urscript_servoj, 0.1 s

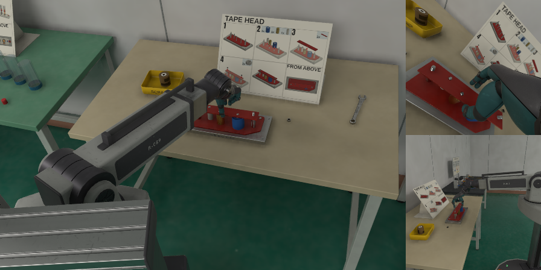R joints 38 82 52 16 -48 -27, 571 -342 94, -1 1 -100, 95 -31 -1, 51, tips 15 14 122, 23 79 123, 6 81 123, -8 30 75, -18 31 67. Torso joints 693. Base. Camera -508 -346 1058, 70 6 -71, -1 -100 -10
servoj([0.6642, 1.4248, 0.052, 0.2810, -0.8457, -0.4699])
rq_move(116)
set_thumb([0.015, 0.014, 0.122])
set_index([0.023, 0.079, 0.123])
set_middle([0.006, 0.081, 0.123])
set_ring([-0.008, 0.030, 0.075])
set_little([-0.018, 0.031, 0.067])
set_torso([0.693])
set_base([0.000, 0.000, 0.0000])

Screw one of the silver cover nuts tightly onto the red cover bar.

servoj([0.6633, 1.4702, 0.049, 0.2698, -0.8897, -0.4530])
set_thumb([0.015, 0.015, 0.122])
set_middle([0.006, 0.080, 0.123])
set_ring([-0.009, 0.031, 0.078])
set_little([-0.018, 0.032, 0.068])
